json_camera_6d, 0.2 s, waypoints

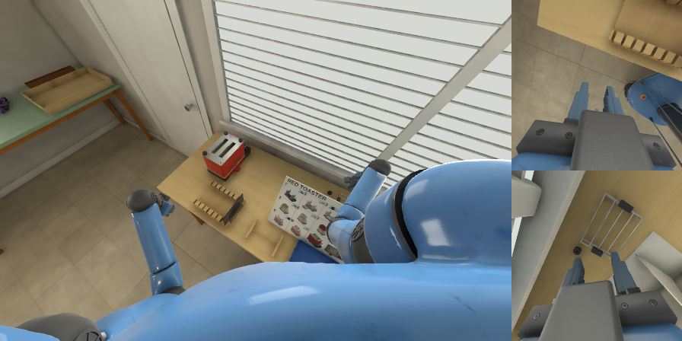R 503 106 871, 5 51 86, 20 84 -51, 46. L -387 165 750, -12 31 94, 90 43 -3, 28. Base. Camera 952, 0 -56 -83
{"right": {"position": [0.503, 0.106, 0.871], "rotation": [0.979, -0.196, 0.063, 0.200, 0.837, -0.510], "gripper": 0.046}, "left": {"position": [-0.387, 0.165, 0.750], "rotation": [0.411, -0.849, 0.333, 0.904, 0.427, -0.026], "gripper": 0.028}, "base": [0.000, 0.000, 0.000]}

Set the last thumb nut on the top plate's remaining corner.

{"right": {"position": [0.502, 0.106, 0.871], "rotation": [0.979, -0.196, 0.062, 0.200, 0.837, -0.509], "gripper": 0.046}, "left": {"position": [-0.387, 0.165, 0.750], "rotation": [0.410, -0.849, 0.333, 0.904, 0.427, -0.025], "gripper": 0.028}, "base": [-0.015, -0.027, 0.209]}
